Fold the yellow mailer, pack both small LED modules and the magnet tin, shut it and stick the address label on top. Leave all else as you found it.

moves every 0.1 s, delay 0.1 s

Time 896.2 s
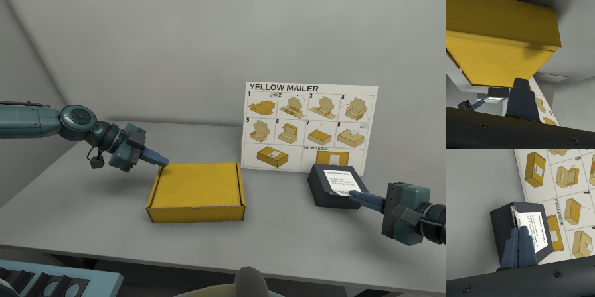C539 R584598322466551579506417556000e635545216 L461590342569570517492484598000e381520280 E507539

R500506497
R500500497
R500490496
R500477495
R499464497500500500500
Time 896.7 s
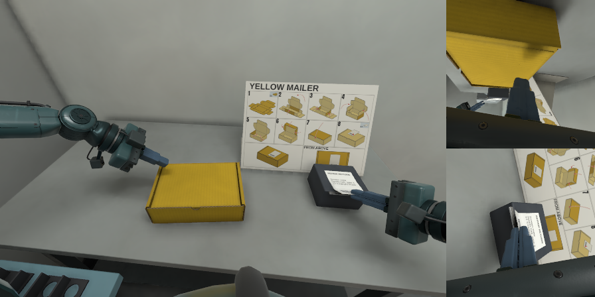C539 R584595321466553578506419558000e634545214 L461590342569570517492485598000e381520280 E507539

R498456498501498500500
R485461500502496500500
R465476504503496500500
R452490509503496500500
R449499510502496500500
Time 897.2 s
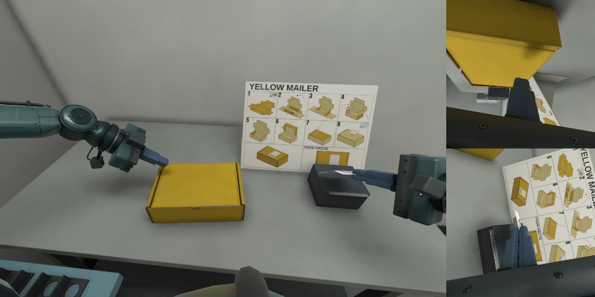C539 R574577321462550578503417555000e634544214 L461590342569570517492484598000e381520280 E507539

R449503509502496500500e499488553
R450503509502496500500e496489556
R451503508502497500500e491495557
R449504507502497500500e486500559
R449502505502498500500e480504559
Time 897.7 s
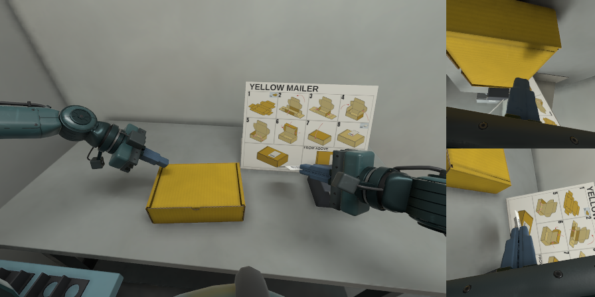C539 R546579327457547577499414552000e633539243 L461590342569570517492485598000e381520280 E507539

R450502504e473505559
R450503502e469505557
R450503501e464504554
R449502501
R450503501500500499500
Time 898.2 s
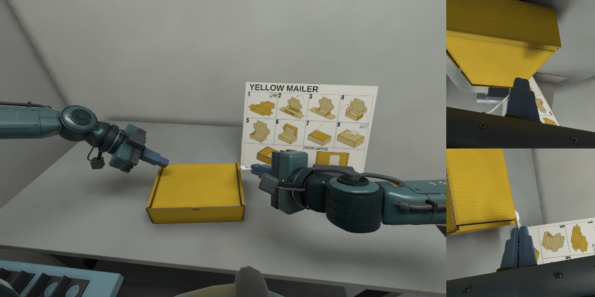C539 R518580329456545577499414550000e617542275 L461591342569570517492484598000e381520280 E507539

R450503502
R449502503
R449502504e448503529
R450503504501499500500
R463501503
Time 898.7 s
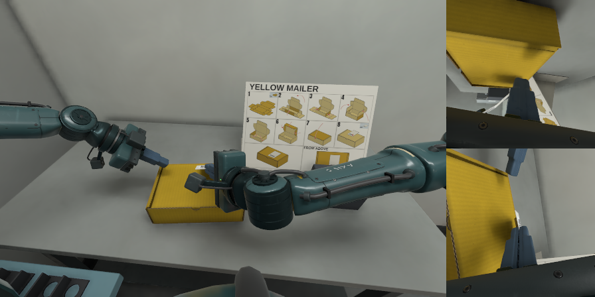C539 R490581331456546577499414550000e590545296 L461590342569570517492484598000e381520280 E507539

R484500501500500500500
hold
hold
hold
hold
R499508499 L505501502
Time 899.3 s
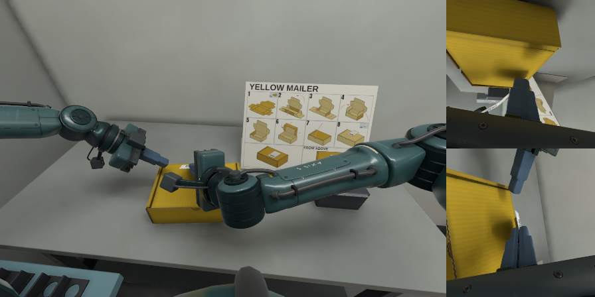C539 R483581332456546577499413550000e580546300 L461590342569570517492485598000e381520280 E507539

R498517497 L510502504
R498522493 L512502506
R500523489 L512502505500499500500
R500525488e497514499 L511502504
R500525491 L514503504
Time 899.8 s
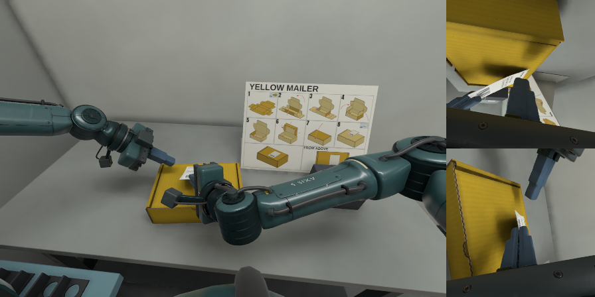C539 R482590329456545578499413550000e579553300 L466591344569570517491485598000e384519284 E507539

R500516496 L525506502
L536510499
L536512497
L529514497e516506518
L516514498e509509512
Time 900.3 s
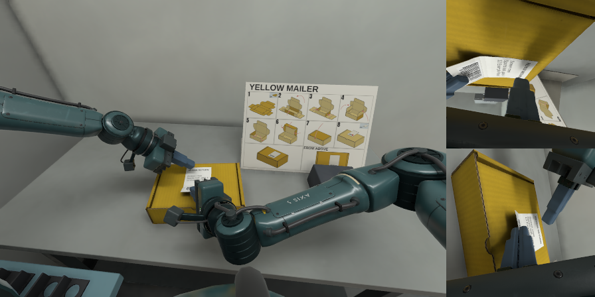C539 R482597326456545577499413550000e578557299 L480596345569571517491485598000e394517294 E507539

L507512499
L502507500
L500504499
hold
hold
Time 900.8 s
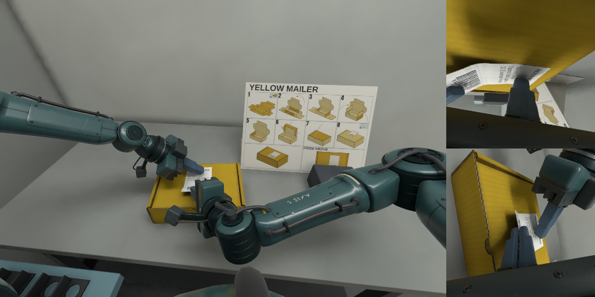C539 R482597327456545578499413550000e578557299 L485600344569570518491484598000e396520298 E507539

R500500499500499500512
hold
hold
hold
hold
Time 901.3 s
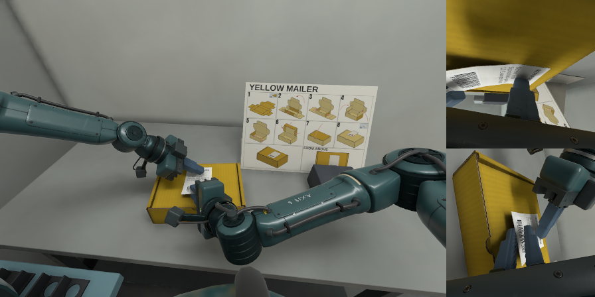C539 R482597326456545577499413550012e578557299 L485600344569570518491484598000e396520298 E507539

hold
R500499500
R500498495 L500499499
R500497489 L500495496
R501495480 L500493484
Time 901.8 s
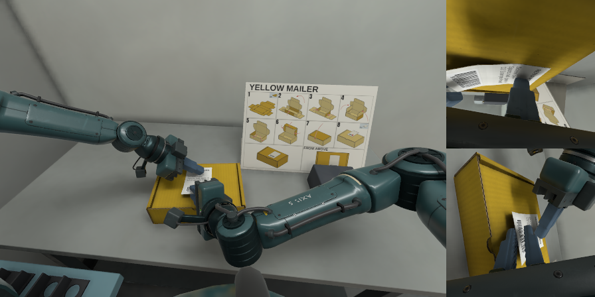C539 R482596325456545577499413550012e578557299 L485600344569570517491485598000e396520297 E507539

R504493475500501500488 L500496474
R519496483 L500504478
R536500497e538492490 L500511489
R543502508 L501510496
R542504514 L500504498
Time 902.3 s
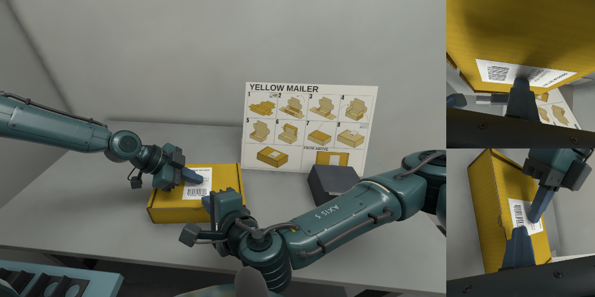C539 R493594318456545578499413550000e585556297 L485600335569570518491484598000e396516295 E507539

R537507521 L500499497
R532509525 L500494493
R519511517 L500492483
R506512506 L500495474
R500510500e498503501 L500504479
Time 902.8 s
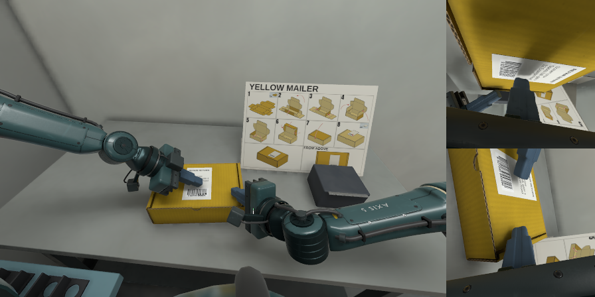C539 R509599327456545578499413550000e605553286 L485598330569570517491485598000e395513294 E507539

R499508500 L501511490
R499508499 L501511498
R499507499498500500500
R499507499 L500504501
hold
hold
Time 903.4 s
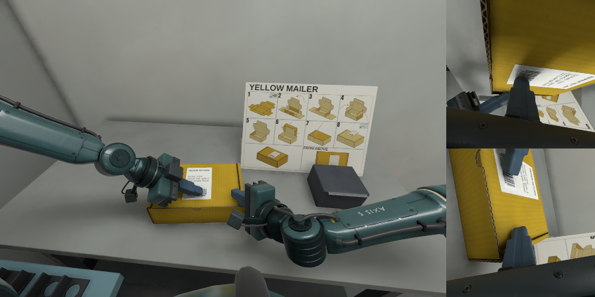C539 R509600327456544579499412548000e604554287 L485600326569570518491484598000e396512294 E507539

L506504502
L517502505
L522502513
L513501523
L504501531
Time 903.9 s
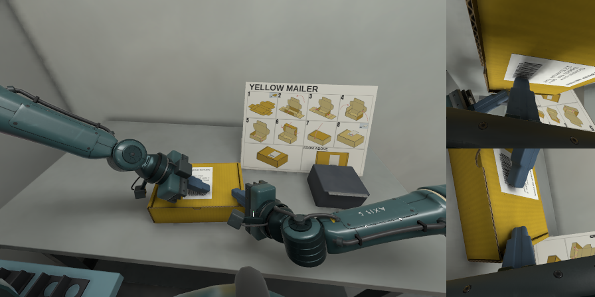C539 R509600328457543579499412548000e604554287 L491600329569571517491485598000e401511297 E507539

L500501534
L496501532
L489502527
L479502519
L471503510
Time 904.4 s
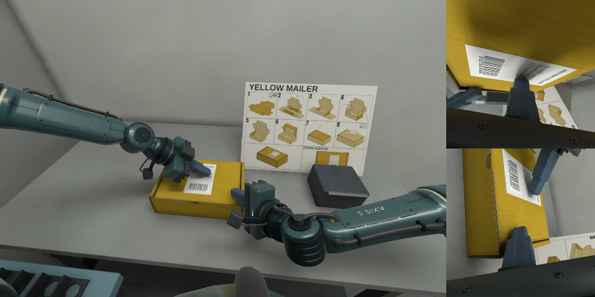C539 R508600328456543579499412548000e604554287 L489600343569570517491485598000e400519300 E507539

R500507498 L471503498
L478503486
L487504477
L494504471
L498504467
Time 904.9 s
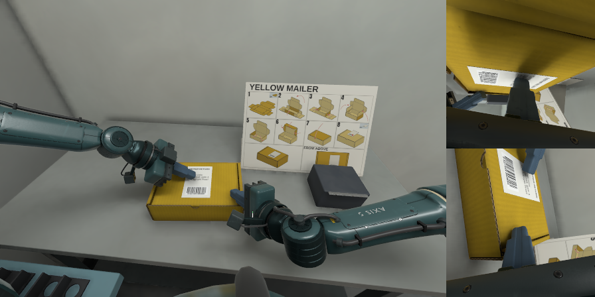C539 R508600327455544578499412548000e605554287 L479600338569570519490484598000e390521293 E507539

L501504466
L502504473
L502504485
L501503494
hold
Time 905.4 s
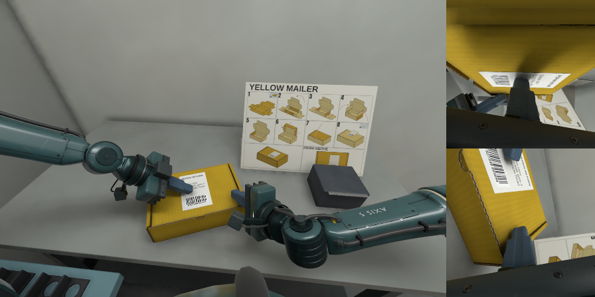C539 R509600327456544578499413549000e605554286 L479600327569570519490483598000e389515289 E507539

hold
R500494502 L499488497
R501482501 L495473497499501500540
R504474498 L486467500500500500540
R508474495500500500540 L477473499500500500540
R513476495 L471478499500500500540
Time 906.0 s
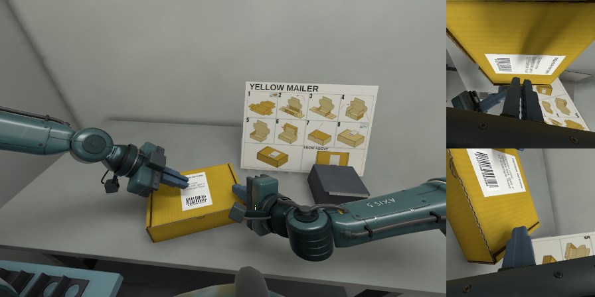C539 R509594326456545578499413550000e606549286 L476591326569570518491484598009e385511281 E507539

R516478493 L467481499500500500532
R517479492 L466483499
R516481492 L469485499
R510489495e508486490 L481491500
Re503493497
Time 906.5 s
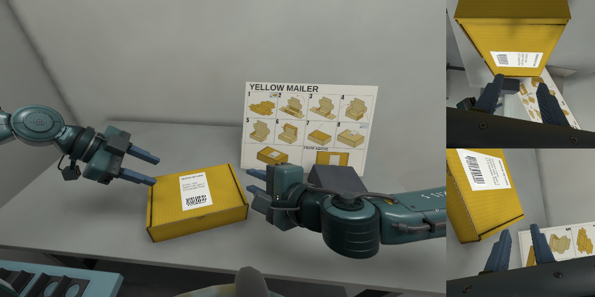C539 R518581323456545578499413550034e615541278 L459580325569570518491484598050e373519262 E507539

R500500501
hold
hold
L500500500
hold
